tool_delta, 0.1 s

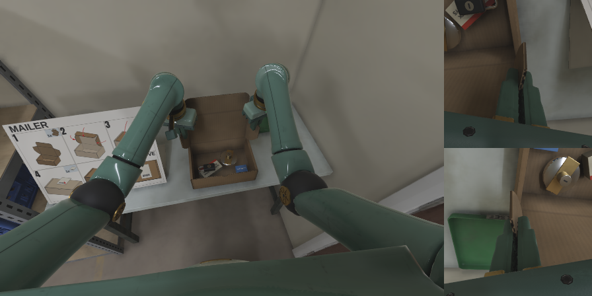R 115 505 462, -8 99 13, -86 0 -50, 3. L -131 507 424, 2 99 14, -98 0 20, 3. Base. Camera 694, 0 81 59, 100 0 0

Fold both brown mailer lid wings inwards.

R502509502502498519501 L501490501497498482502 B500500500
